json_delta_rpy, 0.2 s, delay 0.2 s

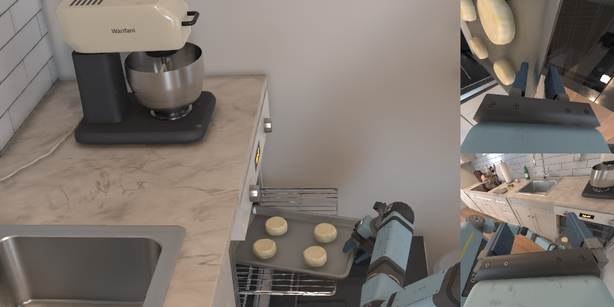R 487 -138 1222, 18 98 -7, 98 -18 -3, 94. L 673 108 577, 56 36 -75, -63 -40 -67, 32. Camera -460 1211 1838, 72 -47 -51, -60 -80 -10

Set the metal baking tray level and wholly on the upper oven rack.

{"left": {"position": {"x": -1.8, "y": -0.9, "z": 0.3}, "rotation": {"roll": -2.0, "pitch": 2.8, "yaw": -0.1}}}
